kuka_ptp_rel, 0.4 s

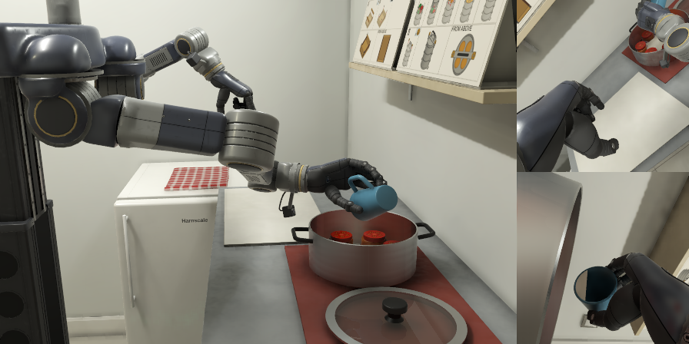R joints 0 78 -114 74 -1 -97 50, 623 -63 161, 54 -80 -26, 83 47 30, 53, tips 15 14 125, 21 82 126, 4 81 126, -12 74 122, -28 77 109. L joints 93 95 -62 130 94 -76 30, 361 272 273, 0 0 -100, -98 18 0, 36, tips 15 -12 125, 15 -81 126, 6 -43 74, -10 -40 66, -21 -39 60. Torso joints 655. Base. Camera 358 -1072 490, 4 97 -25, 100 -5 -2

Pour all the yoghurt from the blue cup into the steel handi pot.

R: PTP_REL {A1 8.48, A2 0.22, A3 8.35, A4 6.67, A5 4.45, A6 6.78, A7 4.18}
R: GRIP(38.2)
L: GRIP(35.9)
